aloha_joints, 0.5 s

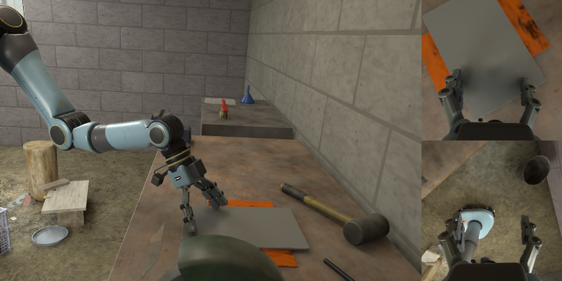R joints 29 0 86 0 -115 0, 512 -242 1, -2 0 -100, 0 -100 0, 104. L joints 37 4 69 1 -73 -3, 684 289 16, 52 5 -85, -1 -100 -6, 104. Torso joints 482. Camera 1018 -345 433, -45 84 -30, 87 49 5
[0.646, 0.076, 1.212, 0.025, -1.282, -0.052, 1.00, 0.514, 0.000, 1.498, 0.000, -2.006, 0.000, 1.00, 0.482]

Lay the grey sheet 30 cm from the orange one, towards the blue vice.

[0.375, 0.044, 1.605, -0.017, -1.365, -0.034, 1.00, 0.517, -0.001, 1.495, -0.002, -2.005, -0.001, 1.00, 0.482]
